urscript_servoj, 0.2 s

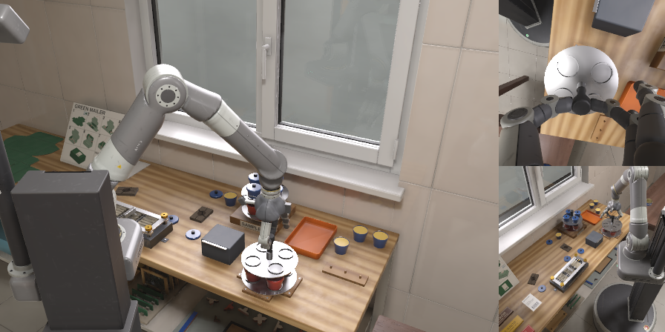R joints 78 29 5 109 -16 48 -65, 200 -495 164, 0 0 -100, 95 -32 0, 23, tips 0 -25 157, 30 99 175, 0 22 159, -30 101 174. Torso joints 785. Base. Camera -1019 -420 1098, 88 -1 -48, -1 -100 0
servoj([1.3678, 0.5111, 0.0862, 1.9096, -0.2822, 0.8373, -1.1360])
rq_move(216)
set_thumb([0.000, -0.025, 0.157])
set_index([0.030, 0.099, 0.175])
set_middle([0.000, 0.022, 0.159])
set_ring([-0.030, 0.101, 0.174])
set_torso([0.785])
set_base([0.000, 0.000, 0.0000])

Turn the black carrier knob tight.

servoj([1.2980, 0.5077, 0.0007, 1.9146, -0.2204, 0.8327, -0.7225])
rq_move(240)
set_thumb([0.000, -0.009, 0.149])
set_index([0.030, 0.096, 0.176])
set_middle([0.000, -0.005, 0.145])
set_ring([-0.030, 0.098, 0.175])
set_base([0.000, 0.000, 0.0002])
